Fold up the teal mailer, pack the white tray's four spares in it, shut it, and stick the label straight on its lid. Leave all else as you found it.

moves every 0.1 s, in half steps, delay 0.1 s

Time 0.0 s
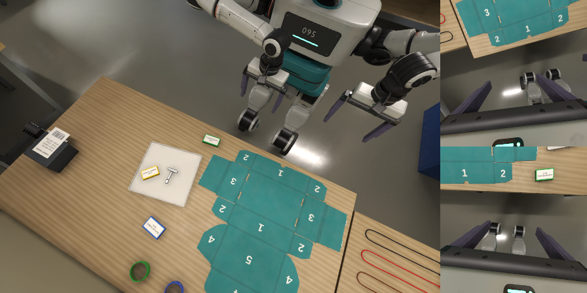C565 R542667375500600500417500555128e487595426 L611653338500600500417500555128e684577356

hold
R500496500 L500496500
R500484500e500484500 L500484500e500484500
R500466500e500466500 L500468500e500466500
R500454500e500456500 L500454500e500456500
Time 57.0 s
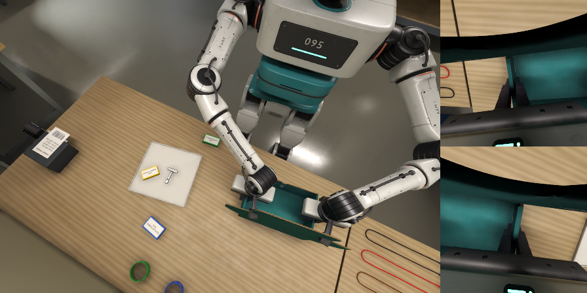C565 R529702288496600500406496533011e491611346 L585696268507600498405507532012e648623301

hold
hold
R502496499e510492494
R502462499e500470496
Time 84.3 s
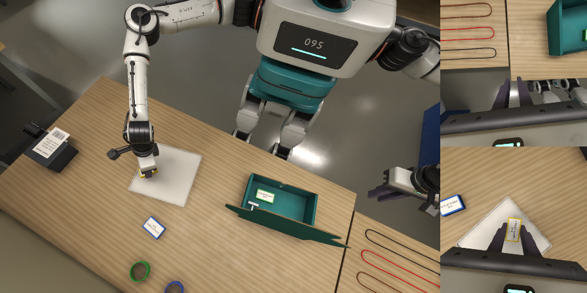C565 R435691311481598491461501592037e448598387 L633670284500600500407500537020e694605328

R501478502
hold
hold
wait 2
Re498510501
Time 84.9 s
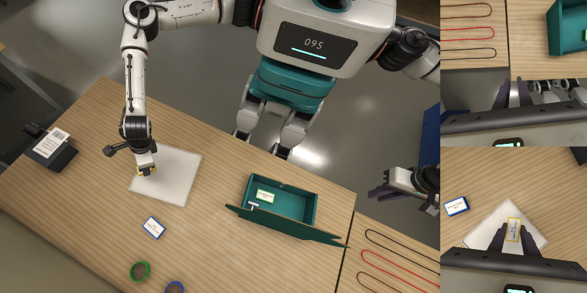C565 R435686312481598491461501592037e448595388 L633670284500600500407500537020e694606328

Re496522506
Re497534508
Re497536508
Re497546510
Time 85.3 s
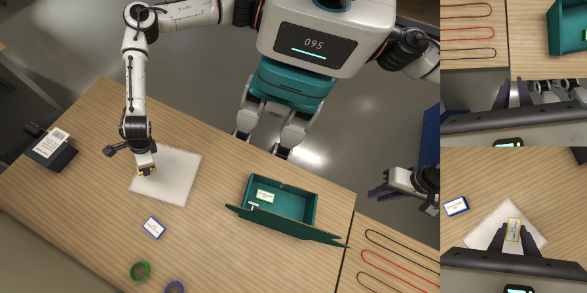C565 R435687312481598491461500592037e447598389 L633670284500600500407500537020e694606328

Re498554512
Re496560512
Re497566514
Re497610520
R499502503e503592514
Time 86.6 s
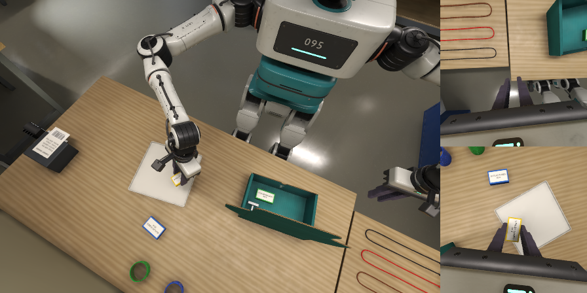C565 R472681301483598488440500580037e453615380 L633670284500600500407500537020e694606328

R610484469499480498500e540496443
R611486471500480500500e547498440
R611488471500480500500e554498440
R612492473499480498500e556502446
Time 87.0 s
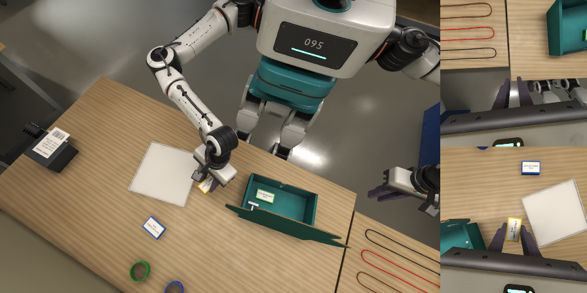C565 R497678294485598485428499570037e462614367 L633670284500600500407500537020e694606328

R613496475499478498500e559500449
R613500477499478498500e566498448
R613500477499480498500
R614500478500480500500
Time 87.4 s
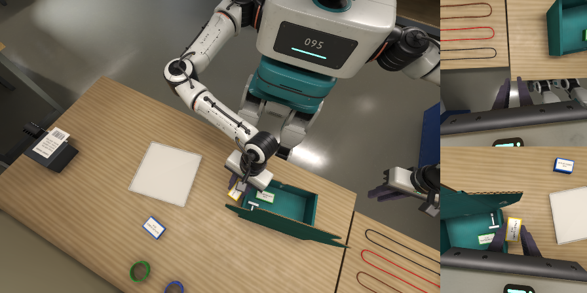C565 R522677288488598483418500557037e476614355 L633670284500600500407500537020e694605328

R614500478500480500500
R613500477499480498500
R613500477499478498500
R610502480497478499500e590492473
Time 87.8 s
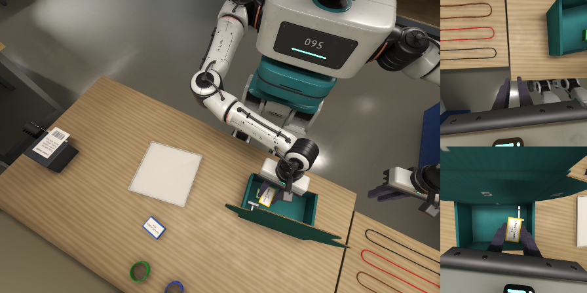C565 R547677283491598482410500544037e494614346 L633670284500600500407500537020e694606328

R597512483498482501500
R576526485497486499500
R542550492499492498500
R514570497
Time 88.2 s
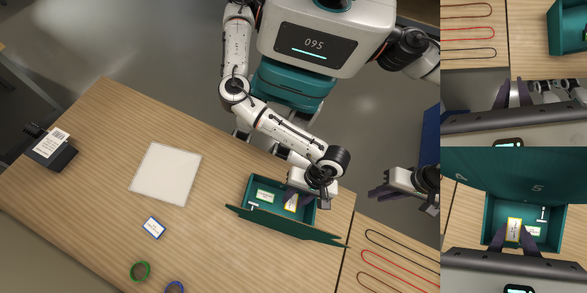C565 R567681280493598481405500532037e513614342 L633670284500600500407500537020e694606328

R502578499
R502574499
R500556500
R498536501498500501511
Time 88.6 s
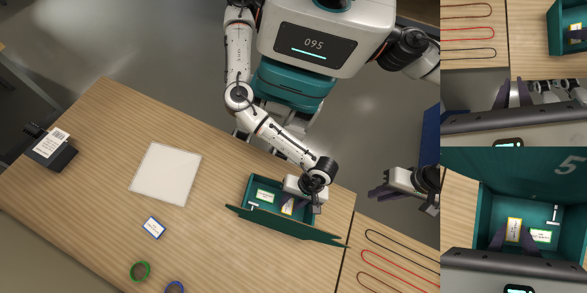C565 R567698280493598481405500532037e517622343 L633670284500600500407500537020e694606328

R498518501
hold
hold
hold
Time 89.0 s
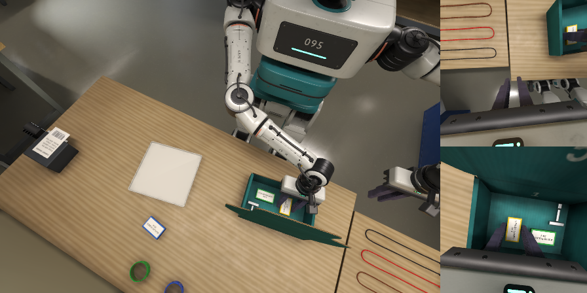C565 R567701280493598480405500532048e517625344 L633670284500600500407500537020e694606328

R500500500
R500494500
R500458500
R499416498
R494400500503498501500
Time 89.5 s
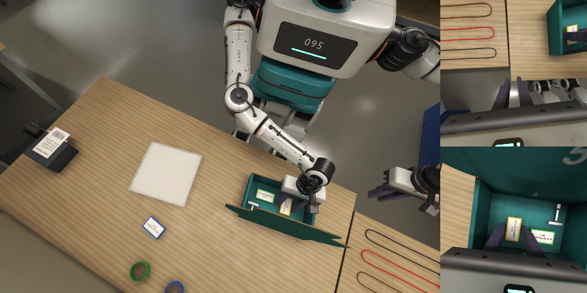C565 R567697280493598480405500532048e517624344 L633670284500600500407500537020e694606328

R483406505503492503505
R446434515508472514500
R406464524515448526510e446462500
R388480527517438532500
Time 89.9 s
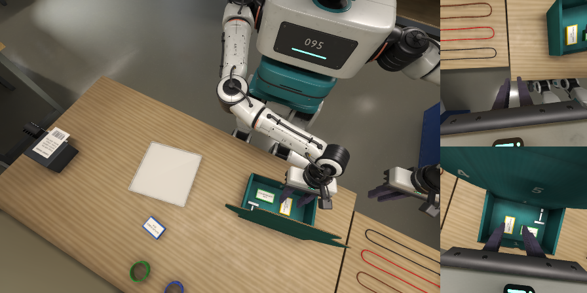C565 R562678281490598482403495522048e511615342 L633670284500600500407500537020e694606328

R382484527517436532505
R379488526519436531500
R380490522519436531505
R380492517517436532500e432470525
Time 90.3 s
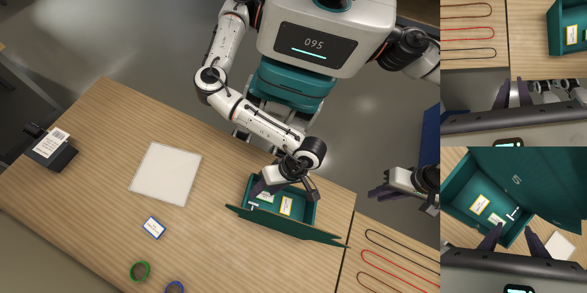C565 R536674287475596486408472473063e495608345 L633670284500600500407500537020e694606328

R380496511518436534504
R379500505520436533500
R380502500519436531505
R381502498517436532500
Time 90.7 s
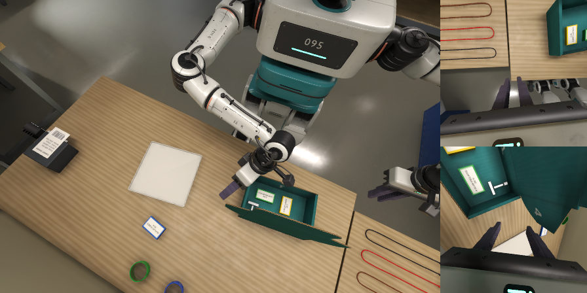C565 R509673290460590482441460430072e480603351 L633670284500600500407500537020e694606328

R383502497517434532505e437474548
R384504494517434532500e441474551
R386506489517436532505
R396512477516436530500
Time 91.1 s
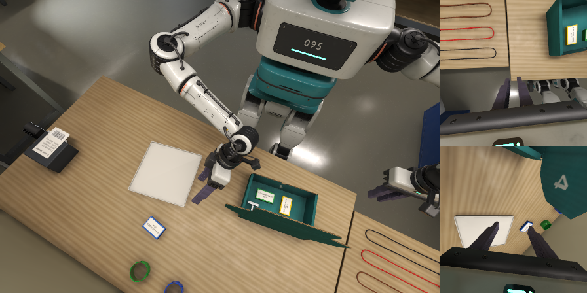C565 R483674289451582470493462408082e466598362 L633670284500600500407500537020e694606328

R405518460516436530505
R414526441517436532500
R426534426517436532504e501508497
R433538417517434532500e510510487
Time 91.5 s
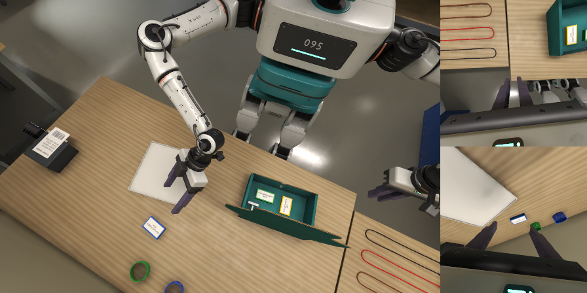C565 R461678280451575456545479413092e459598369 L633670284500600500407500537020e694606328

R439536417516438530500
R463524444510460520500
R489508478
R501500497498498501500
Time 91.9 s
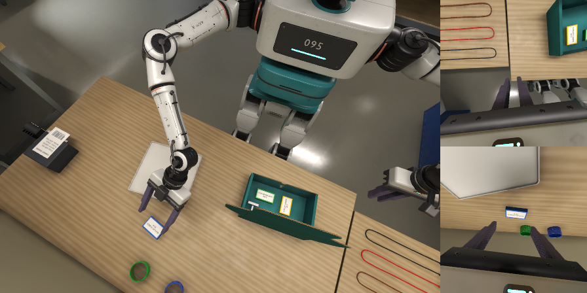C565 R449685265457571445579501439096e462601366 L633670284500600500407500537020e694606328

hold
hold
R497528488499500498500
R493554481499498498500
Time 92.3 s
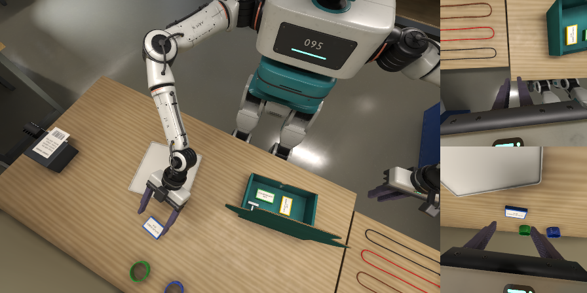C565 R449685264457571444580501439096e462601366 L633670284500600500407500537020e694606328

R492560480
R491550482
R493536488
R494524491
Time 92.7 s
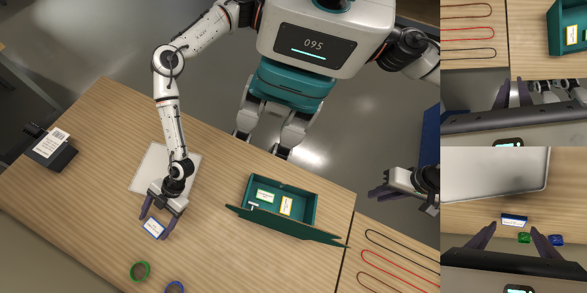C565 R447697260458571444580500440096e466610362 L633670284500600500407500537020e694606328

R497512497
hold
hold
R500500500500500500495
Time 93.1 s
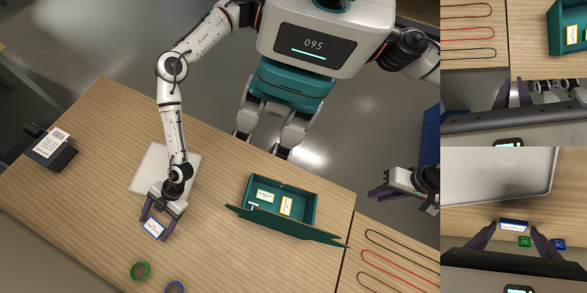C565 R446700259458571443580500440096e468613361 L633670284500600500407500537020e694606328

hold
hold
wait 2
R500500500500500500495
hold
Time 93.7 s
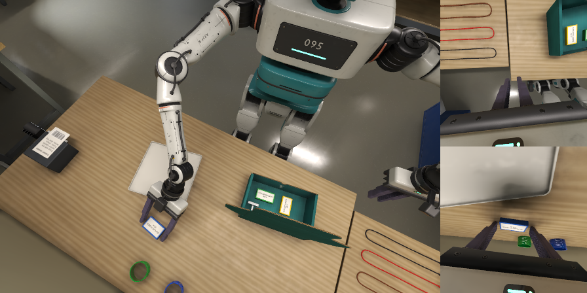C565 R446700259458571443580500440091e468613361 L633670284500600500407500537020e694606328

R500500500500500500495
hold
R500500500500500500495
hold
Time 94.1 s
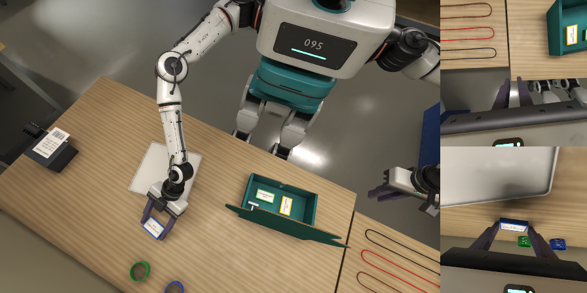C565 R446700259458571443580500440081e468613361 L633670284500600500407500537020e694606328

R500500500500500500495
hold
R500500500500500500495
hold
R500500500500500500495
